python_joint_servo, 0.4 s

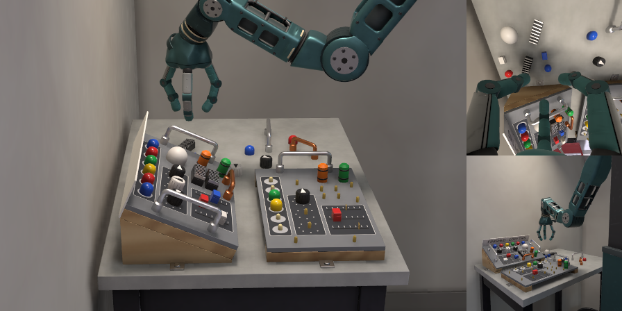R joints -13 27 92 -15 -81 -159, 568 87 994, -1 0 -100, -98 18 1, 53, tips 0 -35 153, 30 17 153, -30 17 153. Torso joints 787. Base. Camera -84 1463 1546, 34 -85 -40, -93 -38 1
arm.servo_j([-0.233, 0.465, 1.601, -0.262, -1.421, -2.780])
arm.gripper.move(0.053)
arm.move_thumb(0.000, -0.035, 0.153)
arm.move_index(0.030, 0.017, 0.153)
arm.move_middle(-0.030, 0.017, 0.153)
torso.move(0.787)
base.move(0.000, 0.000, 0.000)

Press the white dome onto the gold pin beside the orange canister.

arm.servo_j([-0.140, 0.722, 1.151, -0.284, -1.229, -2.719])
arm.move_index(0.030, 0.018, 0.153)
arm.move_middle(-0.030, 0.018, 0.153)
